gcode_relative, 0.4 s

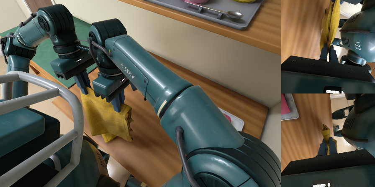R 271 -55 1114, -18 -9 -98, -98 4 18, 8. L 273 76 1115, -18 -23 -95, -98 5 18, 7. Base. Camera 105 -229 1492, 51 30 -81, 49 -87 -1

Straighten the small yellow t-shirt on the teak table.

T1 G91 G1 X34.2 Y-2.8 Z-35.9 A-0.2 B0.7 C-1.0 S7.8
T2 G91 G1 X35.1 Y-2.7 Z-34.7 A-0.2 B0.7 C-1.1 S4.1
